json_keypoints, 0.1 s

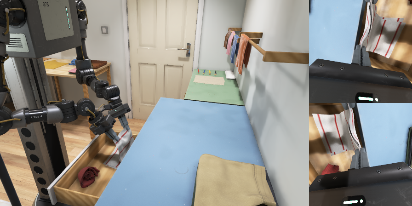R 425 -147 858, 54 14 -83, 84 -7 54, 3. L 439 -32 848, 48 -33 -81, -84 8 -53, 3. Base. Camera 749 -877 1410, -17 89 -42, 98 19 0
{"right": {"points": [360.3, -164.6, 957.8, 415.9, -146.7, 852.4, 434.9, -148.2, 864.6]}, "left": {"points": [381.5, 8.2, 945.4, 429.8, -30.8, 842.1, 449.0, -32.5, 854.2]}, "base": [0.0, 0.0, 0.000]}

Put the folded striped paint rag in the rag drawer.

{"right": {"points": [379.9, -167.4, 943.0, 434.0, -148.5, 837.1, 451.1, -150.0, 847.5]}, "left": {"points": [401.1, 7.0, 930.2, 448.0, -32.3, 826.4, 465.9, -33.9, 837.2]}, "base": [0.1, 0.0, 0.000]}
